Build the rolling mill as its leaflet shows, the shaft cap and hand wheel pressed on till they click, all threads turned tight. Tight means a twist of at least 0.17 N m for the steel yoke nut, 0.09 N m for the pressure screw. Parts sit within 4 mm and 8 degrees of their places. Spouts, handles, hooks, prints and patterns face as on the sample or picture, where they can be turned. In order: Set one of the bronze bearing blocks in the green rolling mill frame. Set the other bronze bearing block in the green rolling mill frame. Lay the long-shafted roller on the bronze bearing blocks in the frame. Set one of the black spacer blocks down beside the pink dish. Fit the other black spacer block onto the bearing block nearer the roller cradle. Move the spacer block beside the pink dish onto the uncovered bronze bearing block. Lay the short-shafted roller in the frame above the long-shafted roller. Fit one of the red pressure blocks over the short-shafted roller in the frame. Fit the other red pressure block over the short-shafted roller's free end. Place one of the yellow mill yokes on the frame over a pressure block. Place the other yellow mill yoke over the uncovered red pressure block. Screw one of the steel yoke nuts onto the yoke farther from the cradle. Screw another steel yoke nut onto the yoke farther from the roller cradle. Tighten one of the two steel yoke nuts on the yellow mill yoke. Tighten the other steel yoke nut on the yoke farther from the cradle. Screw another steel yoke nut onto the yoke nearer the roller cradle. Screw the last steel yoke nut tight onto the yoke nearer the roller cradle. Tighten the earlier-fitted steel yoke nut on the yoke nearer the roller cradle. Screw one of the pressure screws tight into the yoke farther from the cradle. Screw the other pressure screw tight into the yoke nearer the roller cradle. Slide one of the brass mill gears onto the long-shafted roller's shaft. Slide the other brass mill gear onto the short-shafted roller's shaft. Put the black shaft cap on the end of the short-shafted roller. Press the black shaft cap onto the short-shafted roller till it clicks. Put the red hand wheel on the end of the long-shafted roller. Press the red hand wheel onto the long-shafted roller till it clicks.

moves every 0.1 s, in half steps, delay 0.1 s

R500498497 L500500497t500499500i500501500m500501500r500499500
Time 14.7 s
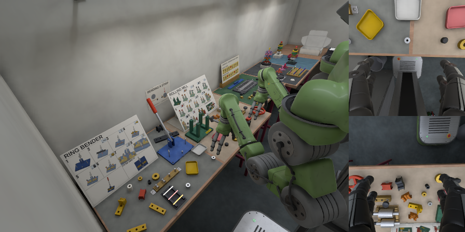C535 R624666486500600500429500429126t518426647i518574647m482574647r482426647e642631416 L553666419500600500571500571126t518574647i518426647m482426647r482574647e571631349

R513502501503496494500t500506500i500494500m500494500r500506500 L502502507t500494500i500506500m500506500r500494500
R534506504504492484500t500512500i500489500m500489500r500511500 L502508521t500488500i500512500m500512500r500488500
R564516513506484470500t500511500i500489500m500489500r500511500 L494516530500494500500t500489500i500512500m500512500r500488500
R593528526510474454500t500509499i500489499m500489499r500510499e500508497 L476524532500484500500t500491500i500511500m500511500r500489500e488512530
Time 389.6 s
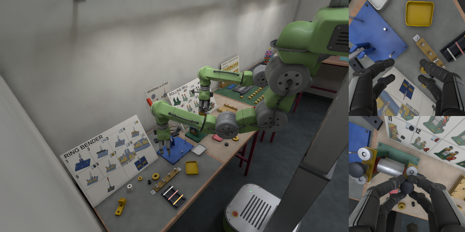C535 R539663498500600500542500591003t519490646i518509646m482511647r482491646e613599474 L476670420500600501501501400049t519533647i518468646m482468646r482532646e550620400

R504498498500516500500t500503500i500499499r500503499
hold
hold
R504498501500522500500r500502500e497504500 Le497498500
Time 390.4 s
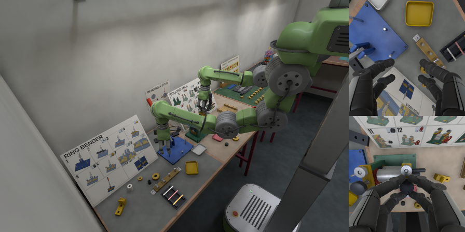C535 R539663498500600500575500566005t519489647i518510646m482510647r482493646e613599475 L476670420500600501501501400049t519533647i518468646m482468646r482532646e550620400

hold
Rr500502500
hold
Rt500502500m500498500r500501500
Rt500501500i500499500m500499500
Rt500499500i500501500m500501500r500499500
Rt500498500r500498500
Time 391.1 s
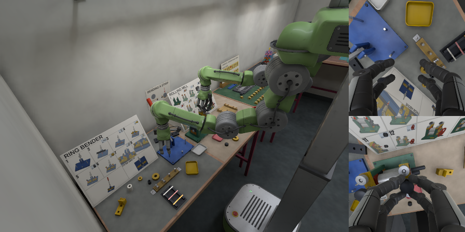C535 R539662498499600500583500555007t519489647i518511647m482511647r482490647e613598474 L476670420500600501501501400049t519533647i518468646m482468646r482532646e550620400

Rt500498500i500502500m500502500r500497500
Rt500497500i500503500m500503500r500497500
Rt500494500i500506500m500506500r500494500
Rt499494499i500508499r500492499
Ri500505500m500504500r500493500
Ri500502500r500497500
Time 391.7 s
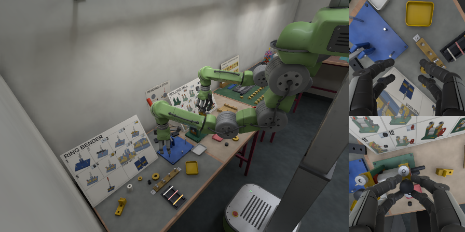C535 R539663498499600500583500555018t519483647i518517647m482516647r482484646e613598474 L476670420500600501501501400049t519533647i518468646m482468646r482532646e550620400

R503498500500494500500
R503498500500468500500
R503498500500440500500
R503500500500420500500
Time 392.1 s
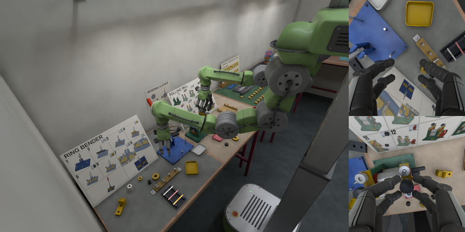C535 R539662498500600500578500563022t518481646i518519647m482518647r482481646e613599474 L476670420500600501501501400049t519533647i518468646m482468646r482532646e550620400

R503500500500410500500
R503498500500406500500
R504498501500406500500
R503498500500406500500
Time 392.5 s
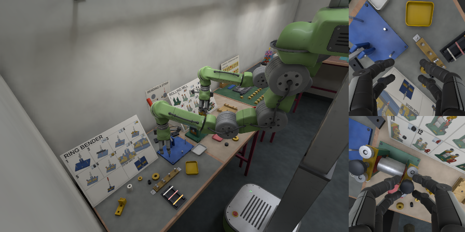C535 R539663498500600500525500597022t518481646i518519647m482518647r482481646e613601474 L476670420500600501501501400049t519533647i518468646m482468646r482532646e550620400

R504500498500406500500
R503498500500412500500
R503498500500426500500
R503498500500454500500
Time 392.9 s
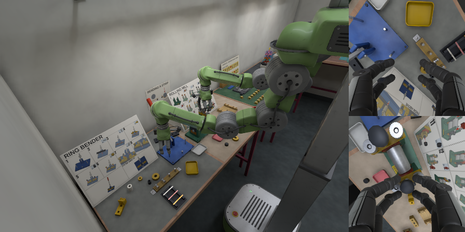C535 R539663498500600500459500591022t518481646i518519647m482518647r482481646e613603474 L476670420500600501501501400049t519533647i518468646m482468646r482532646e550620400

hold
hold
hold
Rt500505500i500495500m500494500r500504500
R504496501500502503500
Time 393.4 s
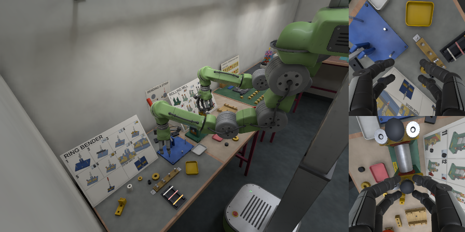C535 R539663498500600500442500581022t518481646i518519647m482518647r482481646e613604474 L476670420500600501501501400049t519533647i518468646m482468646r482532646e550620400

Rt500505500i500494500m500494500r500505500
R503498500t500505500i500494499m500496499r500505500
Ri500496500r500505500
R503500500500504500500t500504498i500493497m500492497r500506498
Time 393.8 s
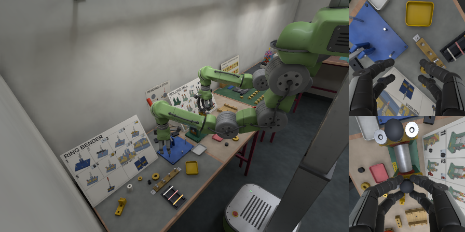C535 R539662498499600500442499582010t518487647i518513647m482512647r482486646e613604474 L476670420500600501501501400049t519533647i518468646m482468646r482532646e550620400

R503500500500526500500t500510495i500484493m500482492r500515493
R503498500500550500500t500513493i500481490m500478489r500518490
R503496500500562500500t500512495i500483492m500482491r500516492
R504496498500560500500i500484492m500483491r500515492
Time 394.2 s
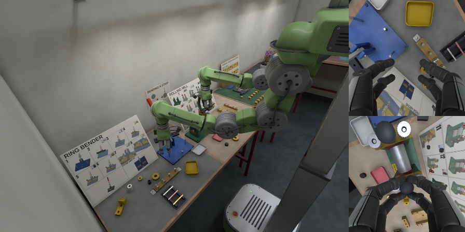C535 R539663498499600500458500591000t519492645i518507645m482507645r482492645e613603474 L476671420500600501501501400049t519533647i518468646m482468646r482532646e550620400

R504494498500538500500t499511495i500485492m500481490r500516492
Rt499511495i500485492
R504494498t499510496i500488494m500484492r500512494
Rt499509496i500490495m500486493r500510495
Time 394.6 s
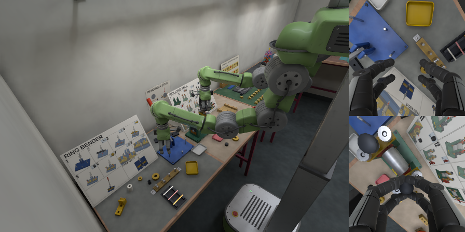C535 R539663498500600500484500599000t519492645i518503644m482507645r482495644e613602474 L476671420500600501502501400049t519533647i518468646m482468646r482532646e550620400

Rt499508497i500491496m500487494r500508496
Rt499499499i500500499m500496498r500499499
Rt499484501i500519502m500515501r500482502
Rt499473502i500531503m500527502r500470503
R503494497499504501500t499474502i500531502m500529502r500468503
Rt500485500i500520500m500518500
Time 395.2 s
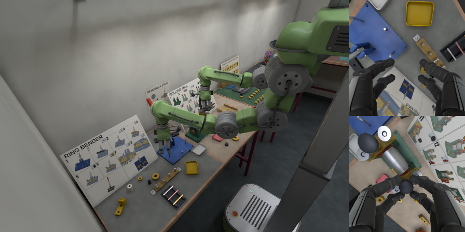C535 R539662498500600500484500599025t518478646i518518646m482518646r482482646e613602474 L476670420500600501501501400049t519533647i518468646m482468646r482532646e550620400

R503500500t500495500i500508500r500492500
Ri500501500m500502500r500499500
R503496500t500501500
R506478500500498500500
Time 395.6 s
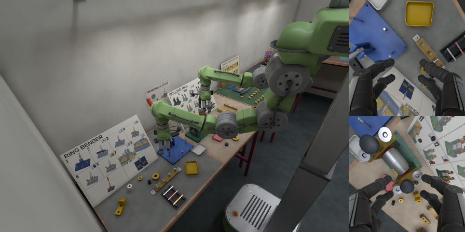C535 R539662498500600500486500599058t518463647i518537647m482536646r482463647e613601474 L476671420500600501501501400049t519533647i518468646m482468646r482532646e550620400

R508458497499496501500
R521438489493488504500
R533430482488478508500
R543434477488472510500
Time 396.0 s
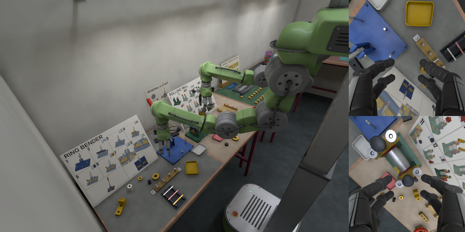C535 R540655497498600498482502598057t518464647i518536647m482536647r482464647e615598474 L476671420500600501501501400049t519533647i518468646m482468646r482532646e550620400

R547446473486470512500
R550460473483468512500
R547470473482466513500
R547484473484466515500
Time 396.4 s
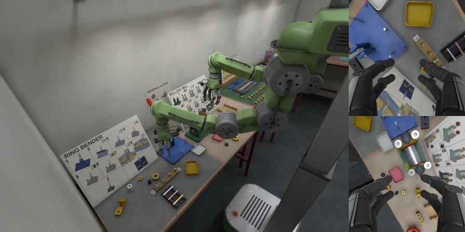C535 R549643491491599487461508592057t518464647i518536647m482536647r482464647e626596472 L476670420500600501501501400049t519533647i518468646m482468646r482532646e550620400

R547496473485468516500
R548506471486468517500
R548514471485468519500
R550524473487468520500
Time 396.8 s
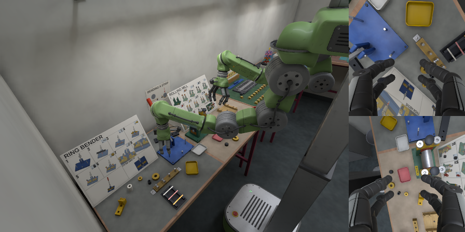C535 R558641485483595474439511579057t518464647i518536647m482536647r482464647e636603470 L476671420500600501501501400049t519533647i518468646m482468646r482532646e550620400

R550532473487468520500
R547540473489470520500
R546548471491472522500
R546556471490472523500
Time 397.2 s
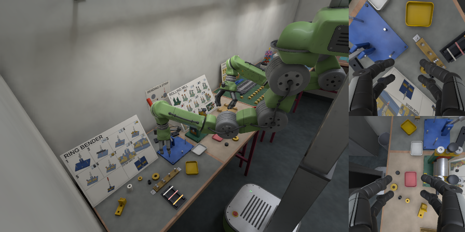C535 R568647479476589461422506562057t518464647i518536647m482536647r482464647e648611466 L476670420500600501501501400049t519533647i518468646m482468646r482532646e550620400

R546564474490472523500
R543572474491474524500
R542578476492476523500
R540584477492478523500
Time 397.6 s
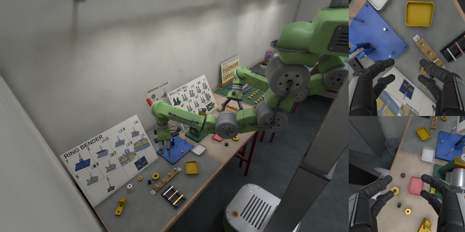C535 R577661473470581450411495545057t518464647i518536647m482536647r482464647e658619461 L476670420500600501501501400049t519533647i518468646m482468646r482532646e550620401

R537590477495480523500
R533592479497482521500
R530588482496484519500
R521572489498490514500
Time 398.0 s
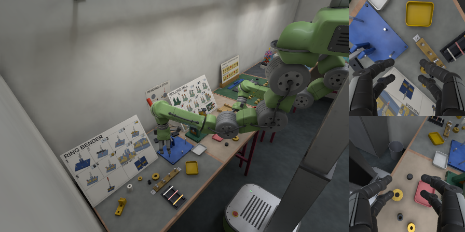C535 R584679468466574442407482532057t518464647i518536647m482536647r482464647e665627455 L476670420500600501501501400049t519533647i518468646m482468646r482532646e550620401

R514552494502492510500
R507526498511478518500
R504506498520460535500
R501498499530444550500
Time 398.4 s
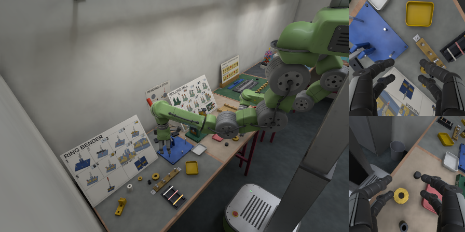C535 R587691466464571439407471521057t518464647i518536647m482536647r482464647e666630454 L476670420500600501501501400049t519533647i518468646m482468646r482532646e550620401

R501498499535434560500
R501498499538428562500
R503498500539426564500
R501500501539426564500
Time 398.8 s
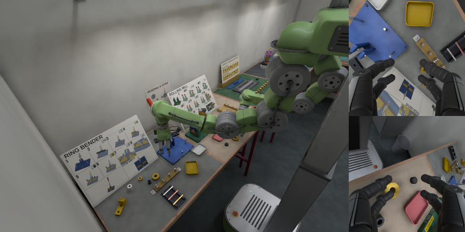C535 R587691466464570439428437470057t518464647i518536647m482536647r482464647e666633454 L476670420500600501501501400049t519533647i518468646m482468646r482532646e550620401

R501500501538426562500
R503498500536426564500
R501498499536426564500
R501500499539426564500
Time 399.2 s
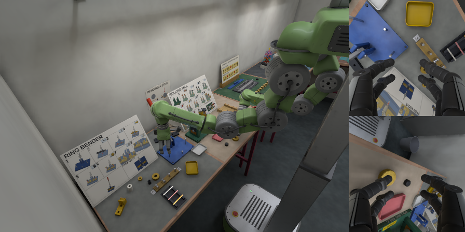C535 R587691466464570439490432427057t518464647i518536647m482536647r482464647e667636454 L476670420500600501501501400049t519533647i518468646m482468646r482532646e550620401

R503500500539426564500
R503498500536426564500
R503498500535428562500
R501498501533438555500
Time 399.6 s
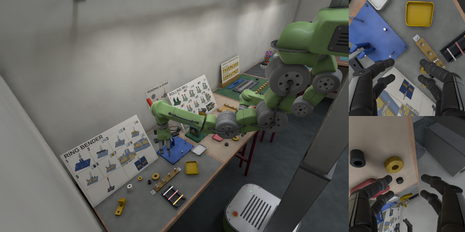C535 R587691466464571439557465426057t518464647i518536647m482536647r482464647e667638454 L476670420500600501501501400049t519533647i518468646m482468646r482532646e550620401

R503500500527450544500
R501500499515472525500
R501498499505490510500
hold
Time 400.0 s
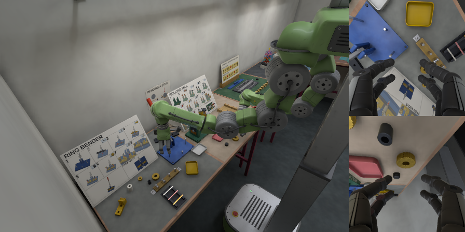C535 R587691466464571439586500449057t518464647i518536647m482536647r482464647e667639453 L476670420500600501501501400049t519533647i518468646m482468646r482532646e550620401

R503500500
R503502500e497488503 Le500488500
R504512501500500497500
R504524501
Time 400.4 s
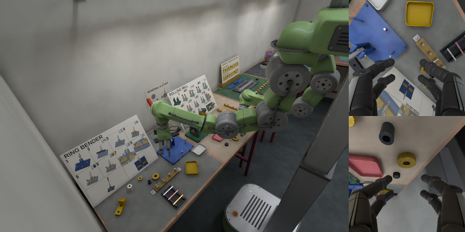C535 R587691466464570439586501450057t518464647i518536647m482536647r482464647e667638453 L476670420500600501502501400049t519533647i518468646m482468646r482532646e550619401

R506536500
R504538501
R503534500
R503526500
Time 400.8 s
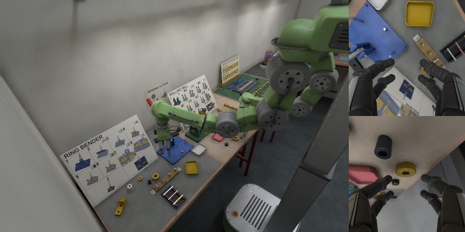C535 R587698466465571439587500450057t518464647i518536647m482536647r482464647e666639454 L476670420500600501502501400049t519533647i518468646m482468646r482532646e550619400

R503514500
hold
hold
Rt500506500i500494500m500494500r500506500
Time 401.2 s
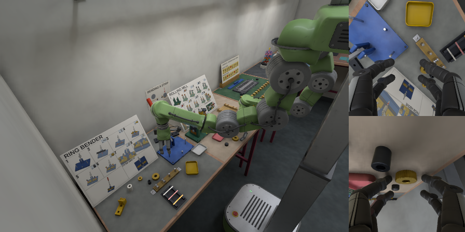C535 R587701466465571439586499450057t518464647i518537647m482536647r482464647e665639455 L476670420500600501501501400049t519533647i518468646m482468646r482532646e550619400

Rt500511500i500489500m500489500r500511500
Rt500512500i500488500m500488500r500512500
Rt500513500i500488500m500487500r500512500
Rt500500499i500488500m500494500r500505500
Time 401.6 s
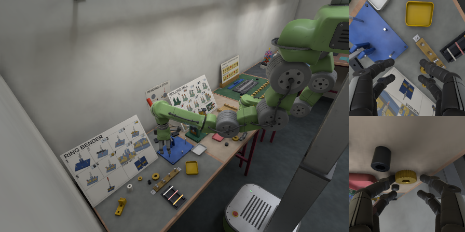C535 R587701466465571439586499450044t518472647i518532647m482528647r482472647e665639455 L476670420500600501501501400049t519533647i518468646m482468646r482532646e550619400

Rt500497500i500492500m500495500r500505500
Rt500509497i500486496m500489496r500511496
Rt500520494i500475491m500478491r500523491
Rt500526490i500467486m500471485r500529485
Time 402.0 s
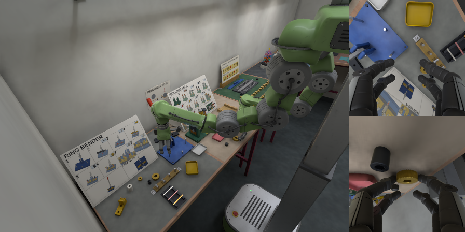C535 R588701466465571439586499450037t518475647i518528647m482518646r482481646e665639455 L476670420500600501501501400049t519533647i518468646m482468646r482532646e550619401

R501502499m500480489r500520489
R500492500t500524490i500465486m500485492r500515492 L500496497499498501500
R500474503500502500500t500523491i500466487m500486493r500514494 L498492493493494502500
R492454514497508494500t500520493i500470490m500489496r500510496 L494486489486488503500
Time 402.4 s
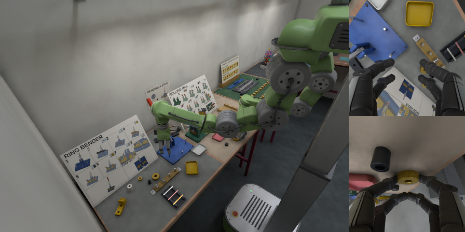C535 R587701466465571439586499450034t518478646i518528646m482505641r482495640e665639455 L476670420500600500502500400049t519533647i518468646m482468646r482532646e550619401

R486440530494518489500t500514496i500480494m500498500r500502500 L490482485479484508500
R478436545491524486500i500478494m500496499r500503499 L485480481476480511500
R476442549490526485500t500516495i500477493m500495498r500505498 L485480478474478511500
R474446552489528482500t500517494i500476492m500493497r500506497 L485478478474476511500
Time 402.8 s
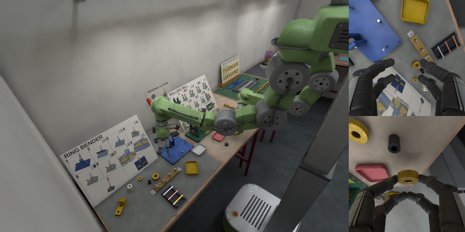C535 R584690472463571440580491440034t518478647i518528647m482506642r482494642e663637457 L473667417496599487514487402049t519533647i518468646m482468646r482532646e549617403

R474450552488530481500r500507497 L485478478474476514500
R474452552487530482500m500494497r500506497 L485480478474478517500
R474454552488528483500t500516495i500478494m500496498r500505498 L485480478474478517500
R475454550488528483500t500515495i500479494r500503498 L486482476474478517500
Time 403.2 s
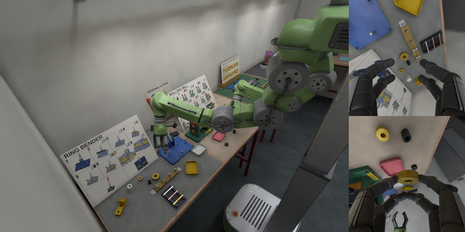C535 R578679483460571442563475426034t518478647i518528647m482506642r482494642e656635463 L469663411491594467532471410049t519533647i518468646m482468646r482532646e547615406

R475456550488530483500t500514495i500480494m500497499r500503499 L485482478475480518500
R474458552487530482500i500481494m500498499r500502499 L484484477475480518500
R472458551487530482500t500513495i500481495r500502499 L484484477475480521500
R471458549488530483500m500499499 L485486478475480521500
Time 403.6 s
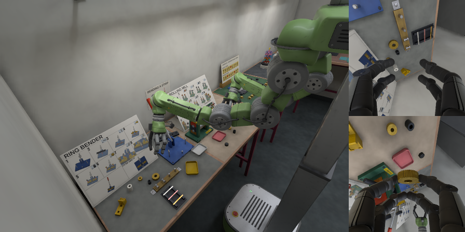C535 R572670494457571444542461418034t518478647i518528647m482506642r482493642e650631471 L465659406486585448550461423049t519533647i518468646m482468646r482532646e545615409

R472462551488530483500i500482495 L485488478477482522500
R472464551485530484500t501514495i500479494m500497499r500503499 L485492475477484522500
R473464549485530484500t501515495i500477493m500495498r500504498 L486500476478486523500
R471468546487530485500t500516495i500476493m500494498r500505498 L489508482481488521500
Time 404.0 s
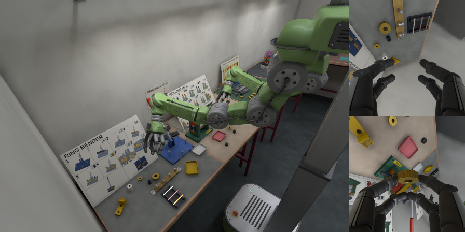C535 R565662505454571447518449416034t518478647i518528647m482507642r482493642e643626480 L461657401482572432566457438049t519533647i518468646m482468646r482532646e543615411

R470474544488528486500i500477493 L494518489488492513500
R473486535488524489500i500478493m500496498 L498516493495490514500
R478500521491518492500t500515494i500480494m500497498r500503498 L501508496504482523500
R488506508487520488500t500514495i500481495m500498499r500502499 L503500497508474532500
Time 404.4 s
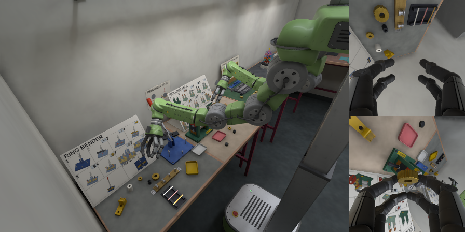C535 R558657515451571449495440420034t518478647i518528647m482506642r482493642e638622487 L459659398480562424576461448049t519533647i518468646m482468646r482532646e542617412

R497502500478534477500i500482495m500499499 L504496498510466542500
R501500499466552466500m500498499 L504498498511464543500
R503498497456564456500i500481494 L503498500511470538500
R504498498449572450500t500515495i500479494m500497499r500503499 L501498499508480527500
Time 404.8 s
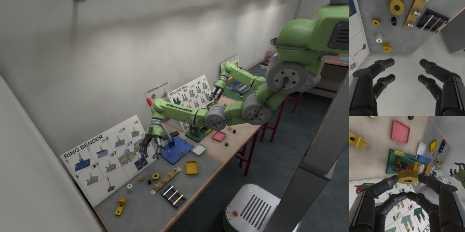C535 R556658516450571450466431436034t518478647i518528647m482507642r482493642e637620488 L459660398480562424593487466049t519533647i518468646m482468646r482532646e542618412

R503498500447574445500 L503498500502490513500
R501498501447576448500
R501498499447576448500i500481495 L503498500500500500500
R504498498446576447500
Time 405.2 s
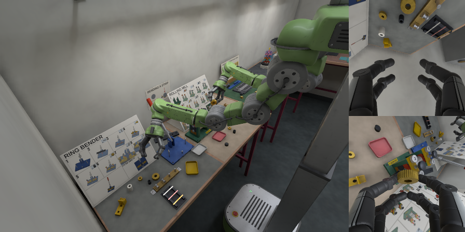C535 R556658516450571450420440494034t518478647i518528647m482507642r482493642e637616488 L459660398480562424597500475049t519533647i518468646m482468646r482532646e542619413

R504496498446574447500
R504498498452568452500e497486503
R503498500460558458500
R501498499472542471500t500513495i500482495m500498499r500502499
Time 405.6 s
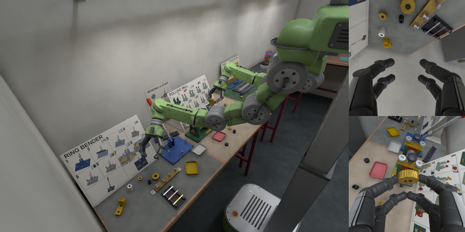C535 R556658516450571450418482555034t518478647i518528647m482507642r482493642e637612488 L459660398480562424597500475049t519533647i518468646m482468646r482532646e542619412

R501496499487520488500
Rm500499500r500501500
R503498500500500500500m500498499r500502499
Rt500514495i500480494m500497499r500503499
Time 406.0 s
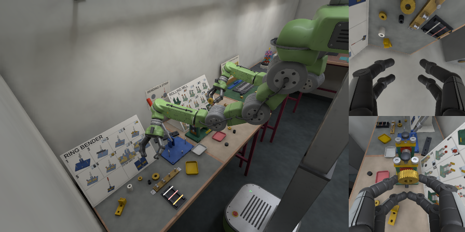C535 R556658516450571450429500571034t518478647i518528647m482507642r482493642e637611487 L459660398480562424597500475049t519533647i518468646m482468646r482532646e542619412

R503502500m500496498 L503502500
R503514500e497516503 L503514500e497512503
R503530500e497532503 L503530500e499528501
R503544500e497542503 L501546499e499540501
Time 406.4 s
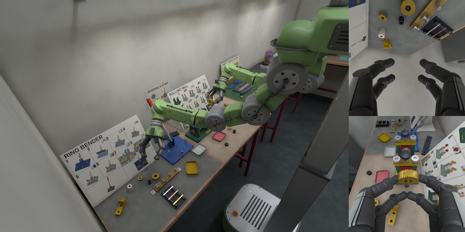C535 R556661516450571450429500571034t518478647i518528647m482506642r482493642e637612488 L459662398480562424597500475049t519533647i518468646m482468646r482532646e542620412

R501548499e497546503 L501550499e497542500
R501546499e497546503 L503546500e499542501
R503542500e497544503 L503542500e499542501
R504540498e497542503 L504540498e499542501
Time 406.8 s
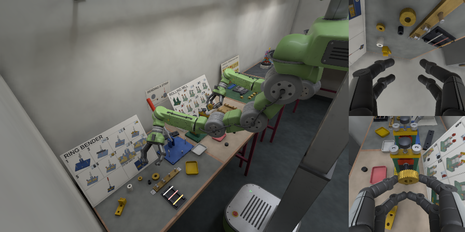C535 R556671516450571450429500571034t518478647i518528647m482506642r482493642e637621488 L459673398480562424597500475049t519533647i518468646m482468646r482532646e542629413

R504538498e497542503 L503538497e499542501
R501532499e497540503 L501532499e499540501
R501518499e497528503 L503518500e499530501
L503504500
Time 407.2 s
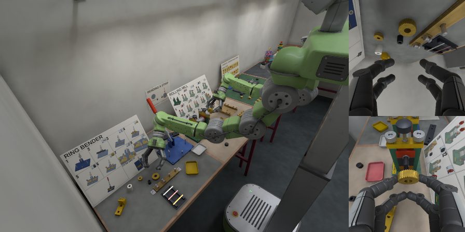C535 R556679516450571450429500571034t518478647i518528647m482506642r482493642e637630488 L459681398480562424597500474049t519533647i518468646m482468646r482532646e542638412

R503498500
hold
hold
hold
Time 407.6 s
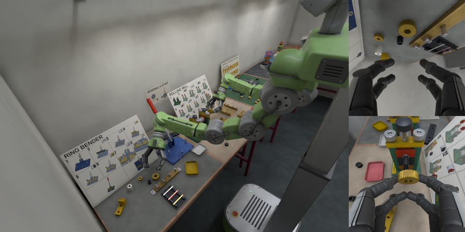C535 R556680516450571450429500571034t518478647i518528647m482506642r482493642e637632487 L459681398480562424597500475049t519533647i518468646m482468646r482532646e542640412

R504514501
R507530501
R508550500
R506558500
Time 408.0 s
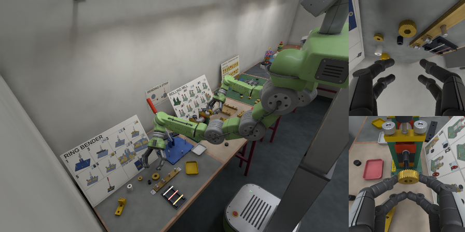C535 R557684516450571450429500571034t518478647i518528647m482506642r482493642e637633488 L459681398480562424597500475049t519533647i518468646m482468646r482532646e542640412

R503552497
R500536494
R500518494
hold
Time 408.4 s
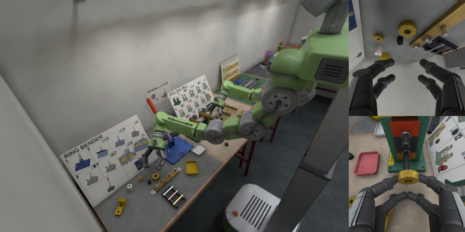C535 R557694516450571450429500571034t518478647i518528647m482506642r482493642e637637488 L459681398480562424597500475049t519533647i518468646m482468646r482532646e542640412

hold
hold
R503498494500504500500
R501498490500508500500
R498498487500508500500
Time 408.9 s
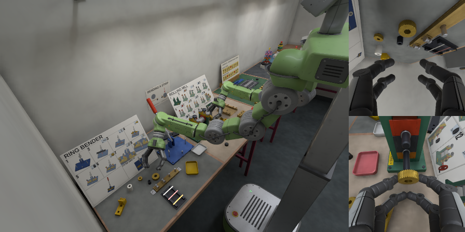C535 R557694515450571451430500571034t518478647i518528647m482506642r482493642e637637487 L459681398480562424597500475049t519533647i518468646m482468646r482532646e542640412

R494496489
R496498493
hold
R501500499
